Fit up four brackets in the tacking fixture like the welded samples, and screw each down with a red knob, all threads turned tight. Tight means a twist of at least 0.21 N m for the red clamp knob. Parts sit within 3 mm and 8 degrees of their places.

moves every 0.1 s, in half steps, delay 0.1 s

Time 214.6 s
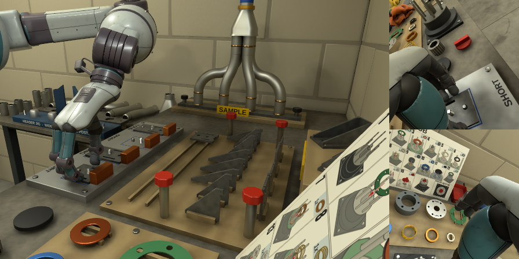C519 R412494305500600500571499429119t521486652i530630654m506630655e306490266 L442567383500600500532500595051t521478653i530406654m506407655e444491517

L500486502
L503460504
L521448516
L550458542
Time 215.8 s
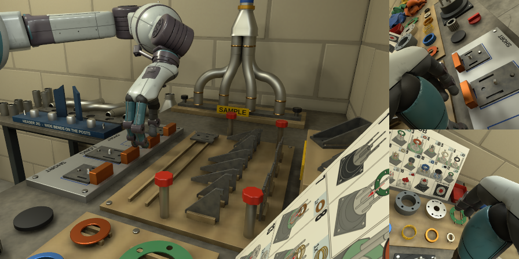C519 R412494305501600500571499429119t521486652i530630654m506630655e306489266 L473559409500600499531501595050t521477653i530407654m506406655e438495535

L587504573
L587502573500498500500
L587504573
L589504573
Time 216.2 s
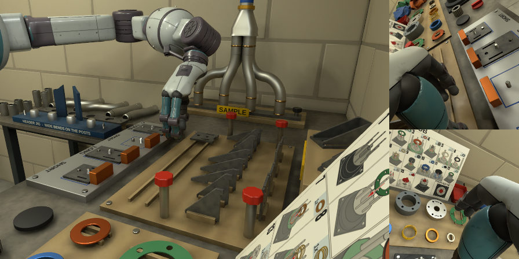C519 R412494305501600500571499429119t521486652i530630654m506630655e306490266 L491560425500600499531501595050t521477653i530407654m506406655e436498538

L574512560
L548528538
L522532518
L505520505
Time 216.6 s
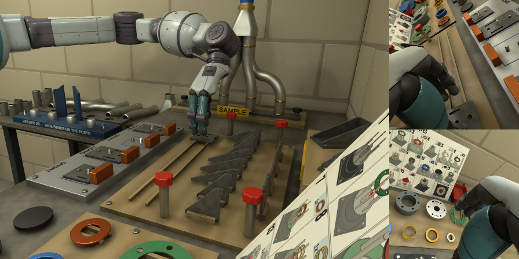C519 R412494305501600500571499429119t521486652i530630654m506630655e306490266 L506563437500600498530502595050t521477653i530407654m506406655e437500537

L500504500
hold
hold
L500510500
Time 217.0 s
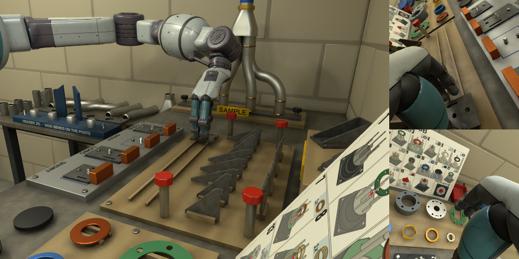C519 R412494305500600500571499429119t521486652i530630654m506630655e306490266 L506565438500600499530501595050t521477653i530407654m506406655e437501537

L500518500
hold
L500504500
hold
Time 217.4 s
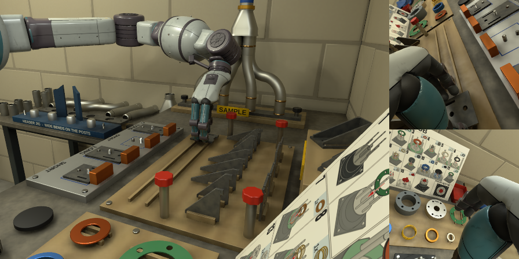C519 R412494305500600500571499429119t521486652i530630654m506630655e306490266 L506567438500600499530501595050t521477653i530407654m506406655e437501537

hold
Lt500498500i500501500m500502500
Lt500495500i500504500m500505500
Lm500501500
Lt500495500i500504500
L500504500t500495500i500504500m500499500
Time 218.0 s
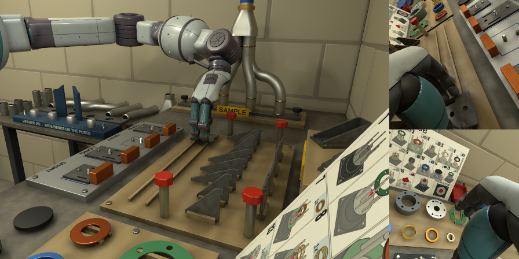C519 R412494305500600500571499429119t521486652i530630654m506630655e306490266 L506567438500600499530501595046t521475653i530410654m506408655e437501537

Li500504500
Lt500495500i500504500
Lt500495500i500504500
Lt500495500i500504500
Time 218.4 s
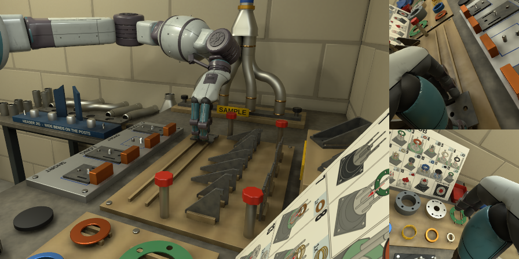C519 R412494305501600500571499429119t521486652i530630654m506630655e306490266 L506567438500600499530501595042t521472653i530414654m506407655e437501537

Lt501495500i500504500
Lt501497499i500501499m500501499
Lt501493498i500504499m500503499
Lt501488497i500507498m500504499
Lt501487497i500508498
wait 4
L500506500500502500500
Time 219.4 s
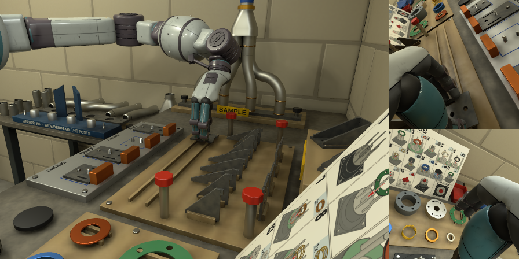C519 R412494305501600500571499429119t521486652i530630654m506630655e306490266 L506567438500600499530501595039t521471653i530415654m506408654e437501537

hold
hold
L502504500
L502500500
L500492500
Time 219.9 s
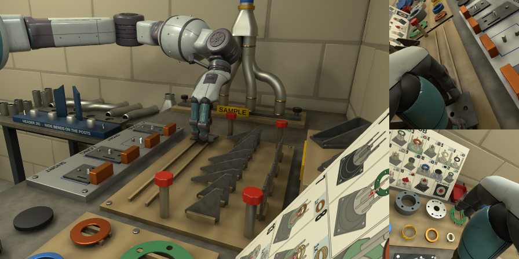C519 R412494305501600500571499429119t521486652i530630654m506630655e306490266 L506567438500600499531501595039t521470653i530415654m506408654e437501537

L500482500e498500502
L500470500
L500468500
L500476500
